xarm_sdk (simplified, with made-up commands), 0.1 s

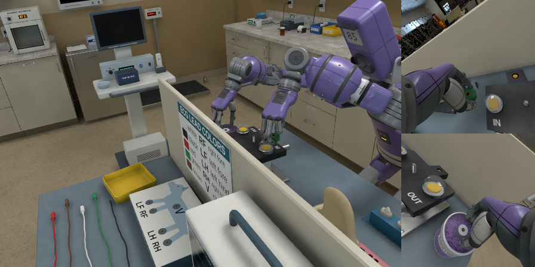R 642 -200 122, 0 0 -100, 96 29 0, 50, tips 15 14 125, 24 79 125, 6 79 125, -10 40 66. L 628 109 213, 0 0 -100, -88 -48 0, 28, tips 15 -23 124, 24 -65 125, 6 -66 125, -10 -42 56. Base. Camera 1083 816 679, -28 -84 -47, -93 36 -10
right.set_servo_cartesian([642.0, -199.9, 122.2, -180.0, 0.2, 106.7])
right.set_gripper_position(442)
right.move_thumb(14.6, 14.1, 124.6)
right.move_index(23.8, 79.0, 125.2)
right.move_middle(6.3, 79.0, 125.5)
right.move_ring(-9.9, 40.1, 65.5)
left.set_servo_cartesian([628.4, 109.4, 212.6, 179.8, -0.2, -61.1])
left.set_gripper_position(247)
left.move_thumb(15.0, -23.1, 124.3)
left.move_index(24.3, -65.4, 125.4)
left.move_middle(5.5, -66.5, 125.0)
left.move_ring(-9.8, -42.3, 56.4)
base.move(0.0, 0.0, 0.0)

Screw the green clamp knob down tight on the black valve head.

right.set_servo_cartesian([642.1, -199.8, 122.2, -180.0, 0.1, 106.7])
right.set_gripper_position(444)
right.move_thumb(14.7, 14.0, 124.6)
right.move_index(23.8, 79.1, 125.1)
right.move_middle(6.2, 79.2, 125.4)
right.move_ring(-9.9, 40.1, 65.6)
left.set_servo_cartesian([628.0, 59.8, 223.6, 180.3, -0.1, -54.1])
left.set_gripper_position(118)
left.move_thumb(17.2, -45.1, 118.5)
left.move_index(21.8, -53.7, 121.5)
left.move_middle(5.4, -56.8, 121.5)
left.move_ring(-9.7, -41.5, 56.9)
base.move(-0.2, -0.1, 0.0)
